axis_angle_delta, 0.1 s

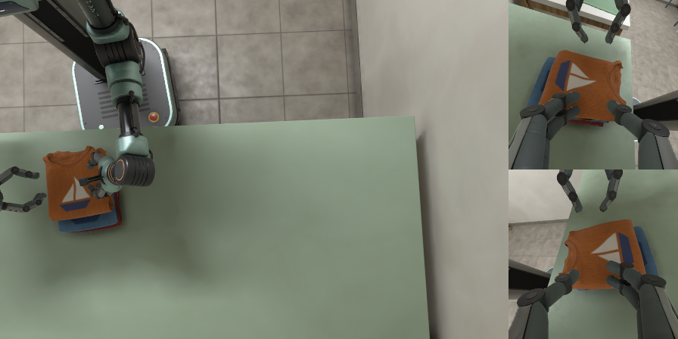R 435 -83 140, -11 67 -73, 99 -1 -15, 38, tips 0 -28 146, 12 27 147, -12 27 147. L 438 74 141, -11 -67 -73, -99 1 15, 38, tips 0 28 146, 12 -27 147, -12 -27 147. Base. Camera 567 480 1215, -6 2 -100, 19 98 1

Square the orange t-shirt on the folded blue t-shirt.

right position: 4.2 0.4 0.0; rotation: 0.00 1.00 0.00 5.2; gripper: 4.0; thumb: 0.0 -0.1 0.0; index: 0.0 0.2 0.0; middle: 0.0 0.2 0.0
left position: 4.1 -0.6 0.0; rotation: 0.00 1.00 0.00 5.2; gripper: 4.0; thumb: 0.0 0.1 0.0; index: 0.0 -0.1 0.0; middle: 0.0 -0.2 0.0
base: 0.0 0.0 0.0
